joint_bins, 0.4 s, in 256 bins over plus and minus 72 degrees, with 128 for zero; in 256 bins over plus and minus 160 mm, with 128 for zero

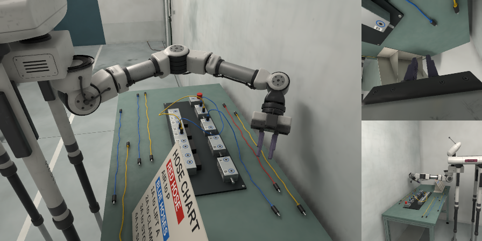R joints -25 97 99 72 35 78 -94, 761 -249 167, -40 -58 -71, 82 -57 0, 22. Torso joints 684. Base. Camera 401 -722 648, 18 82 -55, 97 -23 -2

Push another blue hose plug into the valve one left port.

135 119 138 131 134 95 111 52 128 128 128 128
